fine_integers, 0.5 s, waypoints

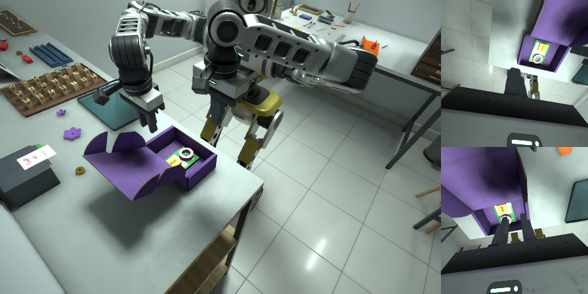R 514 4 170, -9 1 -100, -4 -100 0, 25. L 456 180 255, 0 0 -100, -4 -100 0, 0. Base. Camera 820 420 618, -59 -36 -72, -59 80 9
51434,354,16955,-31344,576,1424,2546,45599,18026,25525,-31368,664,30,0,0,0,0

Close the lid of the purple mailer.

56145,-2783,16952,-31369,583,1350,2546,45281,12081,26791,-31393,636,20,0,37,-8,2
